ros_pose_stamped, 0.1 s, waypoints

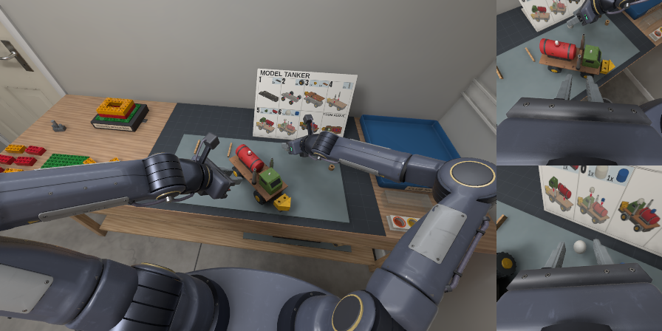R 657 -87 882, 64 37 -67, 50 -87 0, 54. L 371 92 1025, 55 -44 -71, -63 -78 0, 27. Base. Camera 47 9 1502, 61 8 -79, 12 -99 0
right_pose: {position: {x: 0.6570, y: -0.0867, z: 0.8824}, orientation: {x: -0.883, y: -0.235, z: -0.392, w: 0.104}}
right_gripper: {position: 0.0541}
left_pose: {position: {x: 0.3707, y: 0.0919, z: 1.0247}, orientation: {x: 0.872, y: -0.307, z: 0.361, w: 0.127}}
left_gripper: {position: 0.0273}
base: {forward: 0.0000, left: 0.0000, turn_left: 0.000}

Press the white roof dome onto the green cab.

right_pose: {position: {x: 0.6603, y: -0.0845, z: 0.8736}, orientation: {x: -0.884, y: -0.235, z: -0.390, w: 0.105}}
left_pose: {position: {x: 0.3711, y: 0.0925, z: 1.0244}, orientation: {x: 0.872, y: -0.307, z: 0.361, w: 0.127}}
base: {forward: -0.0001, left: -0.0002, turn_left: 0.000}
